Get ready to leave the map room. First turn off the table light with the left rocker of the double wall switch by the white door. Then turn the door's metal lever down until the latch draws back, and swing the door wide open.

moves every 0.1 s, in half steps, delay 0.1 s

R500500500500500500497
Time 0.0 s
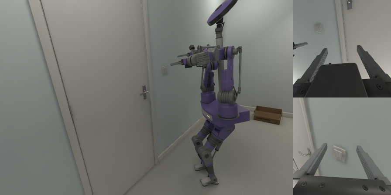C517 R586514659402510517518504598080e633533549 L550522508457515589410498457080e652511525

R502494504500498496500 L496504504498500502500
R506484508498494490490 L492510510494502502496
R510472518494490482500 L484518520490504504500
R514464524490486474491 L476524528486504508497
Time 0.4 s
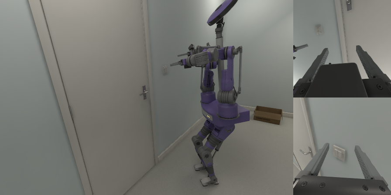C517 R587511660402515514515504599070e632531552 L549523510458517589409496458076e652511525

R512456530490486470500 L470530534482504510500
R508452532488488468490 L466536536480506512497
R498454528488490466500 L462540538476508512500
R484458524488492464488 L458542542474508514496
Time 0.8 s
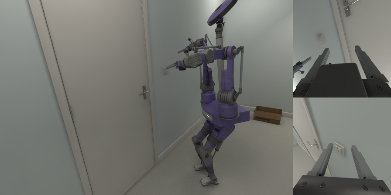C517 R589502667407537503507510599051e634520569 L542530517460526588409483463070e652511523

R470466516490496464500 L454544546472510514500
R458476506494500464488 L450548549472510516495
R448488493498502466500 L446550549470512516500
R442498479500502468488 L446552547470512516496
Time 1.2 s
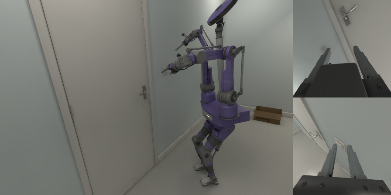C517 R582496669421561498508514599027e640513587 L532540527463539584409467475061e650510520

R442506469502504472500 L446552549470512516500
R446512461504506474492 L446552549468512518496
R452520456506506478500 L446550549468512518500
R458526456506506482495 L446550547470510518500
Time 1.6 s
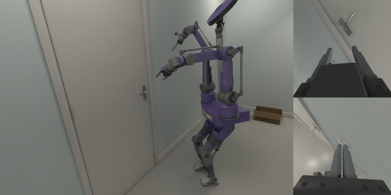C517 R570497662436577502514509599003e643511595 L520551538465553577413452494053e643511516

R462532458506506486500 L446550547470512518500
R466540460506508490500 L446550547470512518500
R470550466504510492500 L446548549470512518500
R474560472504510496500 L446548547470512520500
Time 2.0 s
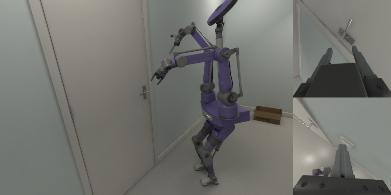C517 R562505653444582509520503598000e649511592 L508562548464565567420441513053e636512515

R478574480504512502500 L446548547470512520500
R482588486504514506500 L448546545472510520500
R488596490506514512500 L450544545472510518500
R492600494508512518500 L452542542472510518500
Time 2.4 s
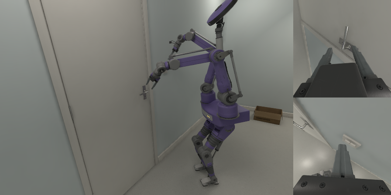C517 R557522649444581517529500596000e662513585 L497572557459572556431436533053e627515517

R496596500508512522500 L456538538476510516500
R500584502508510524500 L462532532480508514500
R504564504508508522500 L470524524484506512500
R504542504506506516500 L480516516490504508500
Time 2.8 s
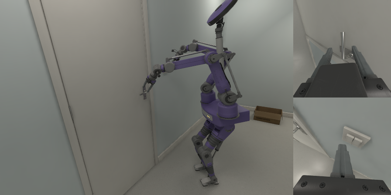C517 R557542649433569526536500593000e679520576 L488580565454576546441435549053e619518520

R504522502504504510500 L490508508494502504500
hold
L500500500
hold
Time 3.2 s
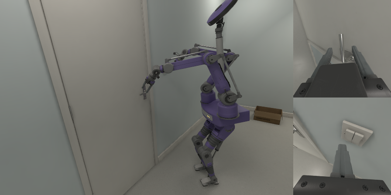C517 R557546650429564530539500592000e685524573 L486581567453577543444436552053e617519521

hold
R492500506
R480500512
R472500516
R468500518
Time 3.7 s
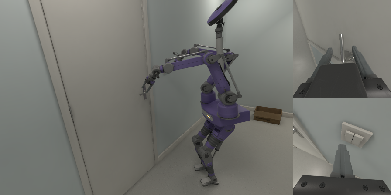C517 R555546651429564530539500592000e683522574 L486581567453577543444436552053e617519521

R472500518 L492512506
R478500518 L480530516500502500500
R482500516 L470546526
R482500516 L466556532
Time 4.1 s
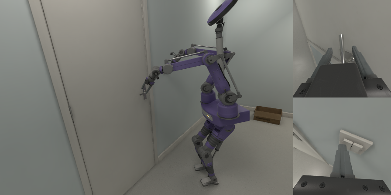C517 R550546655429564529539500592000e678519578 L484584568453577544444436552053e614520521

R486500512 L468552530
L472544524500500500460
R506500496 L482528516500500500460
R530500476502500500540 L492512508500500500460
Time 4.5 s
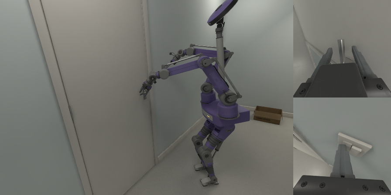C517 R548545656430565529539500592000e676518579 L478595574453577544444436552053e606525524

R554498451500500498540 L500502502500500500460
R567494433498498498540 L502498498500500500467
R561494437496498496540
R548498454496498496540
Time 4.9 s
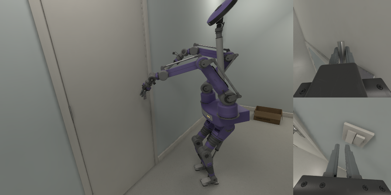C517 R560545645430566528538500592029e689526574 L477597575453577544444436552016e605526525

R528500472498500496540
R512500488500500498529
hold
R500500500
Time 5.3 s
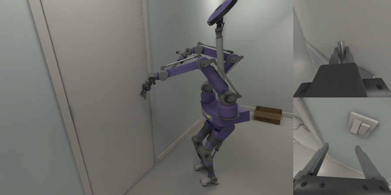C517 R565545640432568528538501593079e693528573 L477597575453577544444436552016e605526525

hold
L502502502506500494500
L504512504516500486500
L506522506524500478500
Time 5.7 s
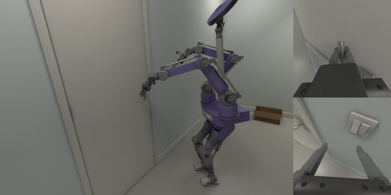C517 R565544640432567528538501593080e693528573 L477597575454576546443435551016e605526525

L508528508528500472500
L510530510530500470500
L512530512530500470500
L514530514528500470500
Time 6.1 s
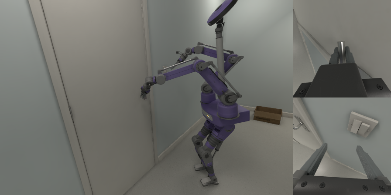C517 R565545640432568528538501593080e693528573 L478602576468572561432438538016e599531523

L514528516528500470500
L516526518528500470500
L518526520528500470500
L518522520524500472500
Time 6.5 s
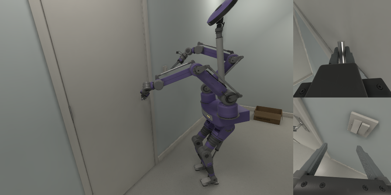C517 R565545640432568528538501593080e693528573 L481606579481563575421445526016e592537522

L516518518520500478500
L518514508514502484500
L524510496508504488500
L536508478504508492500
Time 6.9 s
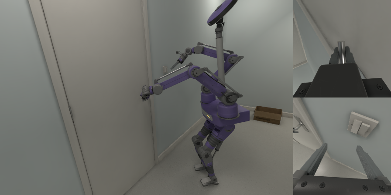C517 R565545640432568528538501593080e693528573 L483609580489555583415452520016e588541521

L552508459502512492500
L563508439500516494500
L571508423498518496500
L567504413492518502500
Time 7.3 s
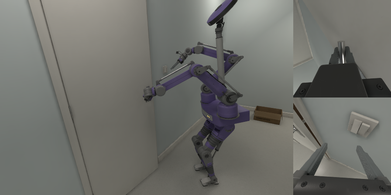C517 R565545640432568528538501593080e693528573 L493608569496554584417452527016e591538517

L559498407484518512500
L547494410480516520500
L537490416478514524500
L529488424478512526500
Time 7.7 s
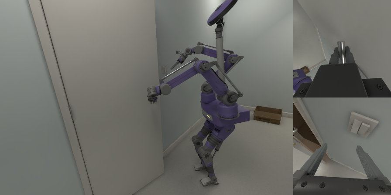C517 R565545640432568528538501593080e693528573 L504607549500562579428446543016e598531512

L525486428480510528500
L523484428480510530500
L523482426480510530500
L523482424482510530500
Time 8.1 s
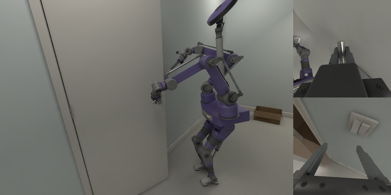C517 R565545640432568528538501593080e693528573 L508602534492572569446438558016e608524509

L523480422484510530500
R500500500 L525482416486512530500
L527482408488514528500
L527488408490514520500
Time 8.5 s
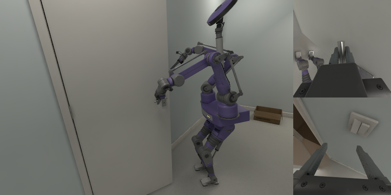C517 R565545641432568527538501593080e693528573 L513598517482576563467435569016e617519508

L523496418494512510500
L517498440498508504500
L512498462500506502531
L508498480
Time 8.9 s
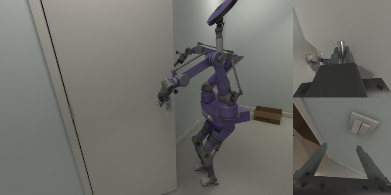C517 R565544640432568528538500593080e693528573 L517597501482576562478436573016e618519505

hold
hold
hold
hold
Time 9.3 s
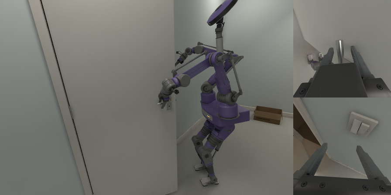C517 R565545640432568528538501593080e693528573 L518596499483576562479435573047e618519504

hold
hold
L506474480
L516450462498500500495
L542438466492500502500
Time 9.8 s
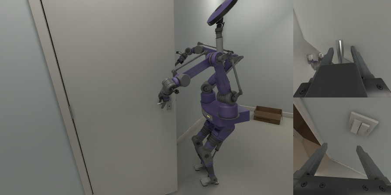C517 R565545641432568528538501593080e693528573 L518594498482576562479435573047e618519504

L566438487484498502485
L584446513476498504500
L592458533472496504489
L594470545468496504500
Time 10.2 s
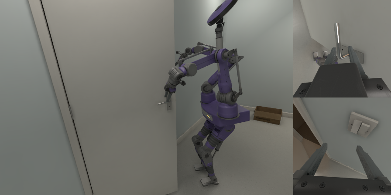C517 R565545641432568528538500593080e693528573 L533581496480584551479446581025e639512514

L593480551466496502488
L591486557464498502500
L587490563464500502493
L575492571464504502500
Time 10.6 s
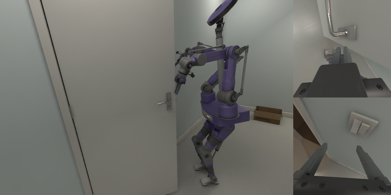C517 R565545641432568528538500593080e693528573 L550577505477593530478465591007e661511523

L559492575462506502500
L531488578462508498500
L505484576464510496500
L477482570464508494500
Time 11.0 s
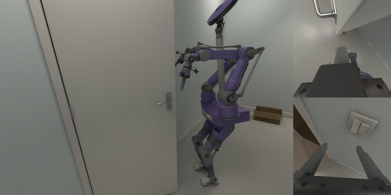C517 R565545641432567528538501593080e693528573 L563575521477597504482491598000e680515514

L459482562462504492500
L445482551462500494500
L434484537462498496500
L428484517462498496500
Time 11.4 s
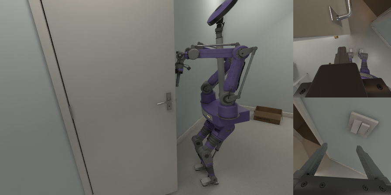C517 R565545640432568528538501593080e693528573 L555571534481596478485520597000e662511507

L424486497462496496500
L428488471464496494500
L437488449470496494500
L465492442482496496500
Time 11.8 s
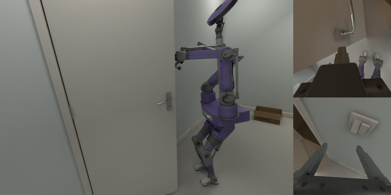C517 R565545641432568528538501593080e693528573 L539568534486586452484546587000e641511517

L493496446492498500500
L513498446
L519498438
L523500422
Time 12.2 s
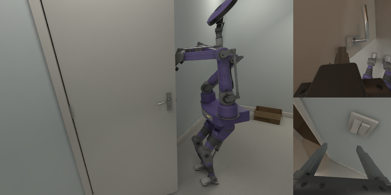C517 R565545641432568527538501593080e693528573 L536566523488582444483554583000e639512517

L525500410498502502500
L527500404498502504500
L527500400498502504500
L525502398496504504500
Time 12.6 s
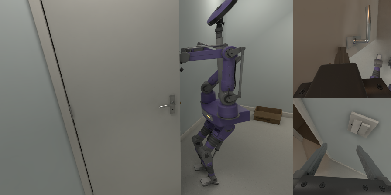C517 R565545640432568527538501593080e693528573 L542566502485582444483554583000e653510514

L523502398496504506500
L519502398496504506500
L517502396496504506500
L511502396494504508500
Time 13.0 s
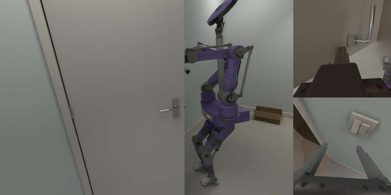C517 R565545640432568527538501593080e693528573 L546567483481580443484555582000e661511515

L509502394494504510500
L505502394496506510500
L501502394496506508500
L495500394494504510500
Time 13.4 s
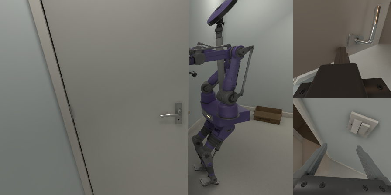C517 R565545641432568527538501593080e693528573 L548567460474577441483556581000e665511521

L489500394494504510500
L487502394494506510500
L485502396494506510500
L481502396494506510500
